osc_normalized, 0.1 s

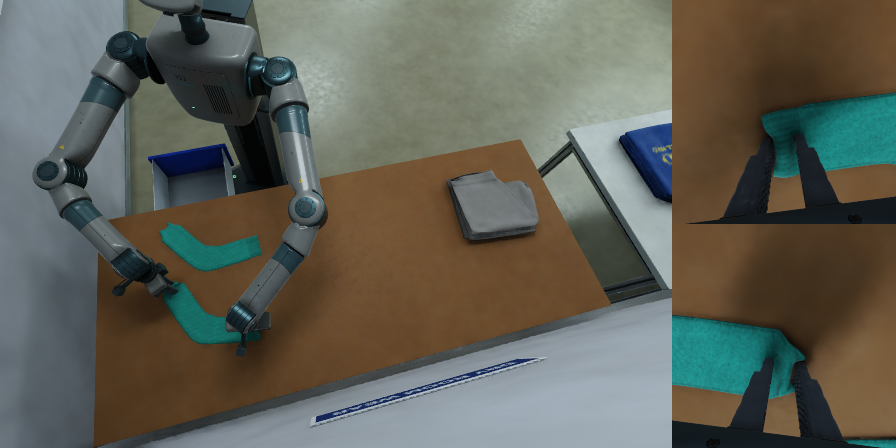R 698 -49 834, 4 5 -100, -64 -76 -7, 25. L 775 275 834, 2 -6 -100, 26 -96 7, 26. Base. Camera 847 528 2034, -39 -4 -92, -18 98 4

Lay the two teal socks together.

[-0.001, 0.005, -0.001, 0.000, 0.000, 0.000, 0.67, 0.006, -0.007, -0.001, -0.001, -0.006, 0.001, 0.65, 0.000, 0.000, 0.000]
